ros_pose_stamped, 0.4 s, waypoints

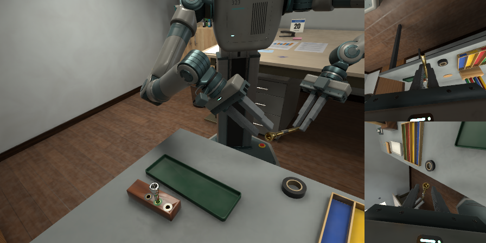R 650 -53 157, 18 71 -69, -45 -56 -69, 42. L 565 97 99, 41 -55 -73, 81 59 2, 12. Camera 1167 -217 523, -84 -10 -54, -6 99 -9
right_pose: {position: {x: 0.6505, y: -0.0529, z: 0.1568}, orientation: {x: -0.883, y: 0.249, z: 0.011, w: 0.396}}
right_gripper: {position: 0.0418}
left_pose: {position: {x: 0.5651, y: 0.0967, z: 0.0989}, orientation: {x: 0.425, y: 0.827, z: -0.160, w: 0.331}}
left_gripper: {position: 0.0120}

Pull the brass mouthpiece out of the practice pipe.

right_pose: {position: {x: 0.6563, y: -0.0295, z: 0.1304}, orientation: {x: -0.881, y: 0.253, z: 0.011, w: 0.400}}
left_pose: {position: {x: 0.5651, y: 0.0968, z: 0.0994}, orientation: {x: 0.424, y: 0.827, z: -0.161, w: 0.333}}
left_gripper: {position: 0.0004}
